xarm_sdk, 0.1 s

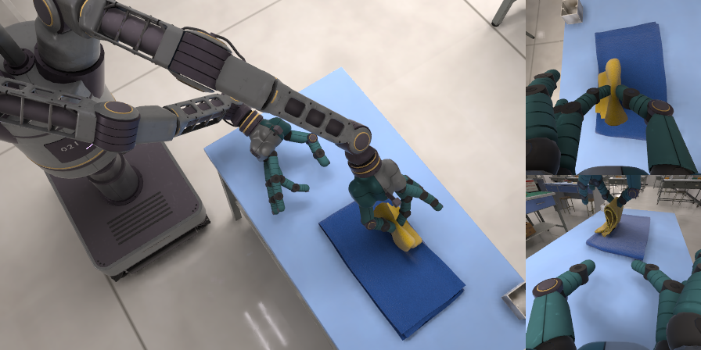R 619 589 866, 89 33 -30, 34 -94 0, 81, tips 0 -56 232, 37 164 206, 0 53 235, -37 164 206. L 903 682 936, 58 13 -80, -1 -99 -16, 3, tips 0 17 231, 37 -124 233, 0 -14 235, -37 -124 233. Camera 1093 176 2396, -34 17 -93, 54 84 -5
right.set_servo_cartesian([618.6, 588.5, 866.4, -179.6, -72.3, 19.7])
right.set_gripper_position(341)
right.move_thumb(0.0, -56.0, 231.9)
right.move_index(36.8, 164.4, 206.3)
right.move_middle(0.0, 53.3, 234.6)
right.move_ring(-36.8, 164.2, 206.5)
left.set_servo_cartesian([903.1, 681.9, 935.8, -168.4, -34.9, -7.2])
left.set_gripper_position(14)
left.move_thumb(0.0, 17.4, 230.9)
left.move_index(36.8, -124.2, 232.6)
left.move_middle(0.0, -14.3, 234.9)
left.move_ring(-36.8, -124.4, 232.5)

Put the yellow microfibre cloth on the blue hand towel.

right.set_servo_cartesian([618.5, 588.5, 866.5, -179.5, -72.2, 19.8])
right.set_gripper_position(342)
right.move_index(36.9, 164.1, 206.8)
right.move_middle(0.0, 53.1, 234.6)
left.set_servo_cartesian([902.3, 659.8, 916.1, -165.8, -34.5, -8.2])
left.set_gripper_position(0)
left.move_thumb(0.0, -7.5, 219.0)
left.move_index(36.9, -124.1, 232.5)
left.move_middle(0.0, 25.8, 212.8)
left.move_ring(-36.9, -124.3, 232.6)
